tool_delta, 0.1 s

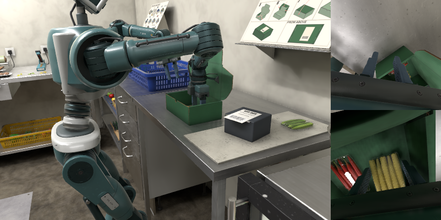R 128 370 1044, -1 100 0, 30 0 -96, 71. L 28 265 1278, 21 97 -10, 89 -23 -40, 35. Base. Camera 402, -1 33 94, 100 4 0

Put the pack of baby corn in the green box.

R500500515500500500513 L500500500500500500500 B500500500
